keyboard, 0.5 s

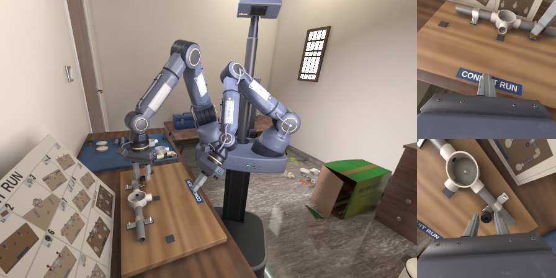R -243 417 635, 0 100 0, -98 0 22, 34. L -34 442 609, -56 73 -39, -58 -1 82, 0. Base. Camera 478, 1 36 93, 100 -4 0

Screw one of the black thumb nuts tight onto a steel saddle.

R> f1 q57
